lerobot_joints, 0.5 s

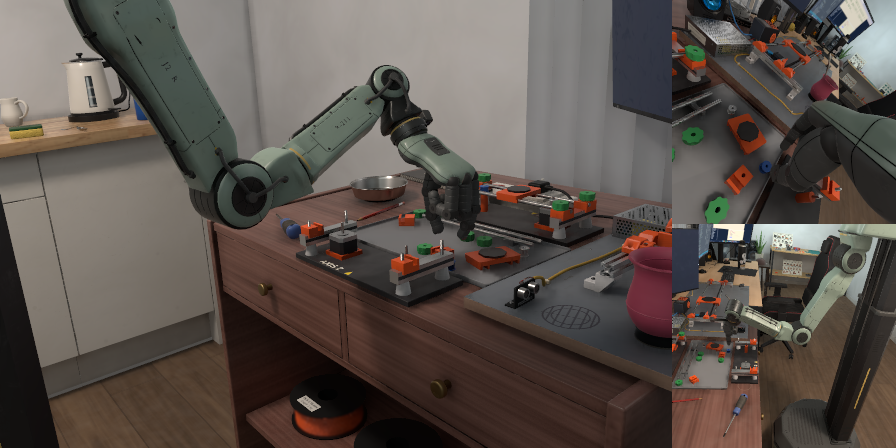R joints -7 18 98 -39 -109 71, 601 -54 83, -1 0 -100, 19 -98 0, 16, tips 19 32 148, 20 81 150, 8 52 90, -13 48 80. Torso joints 605. Base. Camera -92 -809 412, 50 81 -30, 84 -54 -6
{"j1.pos": -7.5, "j2.pos": 17.8, "j3.pos": 97.7, "j4.pos": -39.2, "j5.pos": -108.5, "j6.pos": 71.0, "grip.pos": 14, "thumb_x.pos": 19.4, "thumb_y.pos": 31.6, "thumb_z.pos": 148.5, "index_x.pos": 20.4, "index_y.pos": 81.4, "index_z.pos": 150.2, "middle_x.pos": 8.0, "middle_y.pos": 52.2, "middle_z.pos": 89.7, "ring_x.pos": -13.5, "ring_y.pos": 48.4, "ring_z.pos": 80.0, "t1.pos": 605.2, "forward.pos": 0.0, "left.pos": 0.0, "turn_left.pos": 0.0}

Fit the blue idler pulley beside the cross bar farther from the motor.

{"j1.pos": -7.4, "j2.pos": 16.0, "j3.pos": 95.0, "j4.pos": -38.2, "j5.pos": -104.4, "j6.pos": 74.2, "grip.pos": 14, "thumb_x.pos": 19.2, "thumb_y.pos": 31.4, "thumb_z.pos": 148.5, "index_x.pos": 20.3, "index_y.pos": 81.5, "index_z.pos": 150.1, "middle_x.pos": 7.8, "middle_y.pos": 52.3, "middle_z.pos": 89.8, "ring_x.pos": -13.4, "ring_y.pos": 48.4, "ring_z.pos": 80.2, "t1.pos": 605.2, "forward.pos": 0.0, "left.pos": 0.0, "turn_left.pos": 0.0}
